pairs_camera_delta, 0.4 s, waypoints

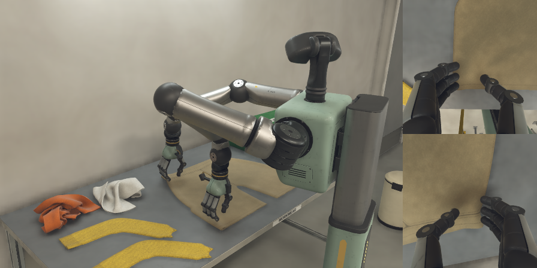R -129 182 1784, -2 94 34, -87 15 -48, 40, tips 0 -30 145, 23 28 147, 0 28 147, -23 28 147. L 63 291 1483, -2 94 35, 74 -22 64, 39, tips 0 29 145, 23 -28 146, 0 -28 146, -23 -28 146. Base. Camera 814, 2 -94 -34

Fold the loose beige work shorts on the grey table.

R: position x=+0 y=+19 z=+6 grip=-1 thumb thumb_x=+0 thumb_y=+0 thumb_z=+0 index index_x=+0 index_y=+0 index_z=+0 middle middle_x=+0 middle_y=+0 middle_z=+0 ring ring_x=+0 ring_y=+0 ring_z=+0 | L: position x=+0 y=+14 z=+5 grip=+1 thumb thumb_x=+0 thumb_y=+1 thumb_z=+1 index index_x=+0 index_y=+0 index_z=+0 middle middle_x=+0 middle_y=+0 middle_z=+0 ring ring_x=+0 ring_y=+0 ring_z=+0 | base forward=+0 left=+0 turn_left=+0.0
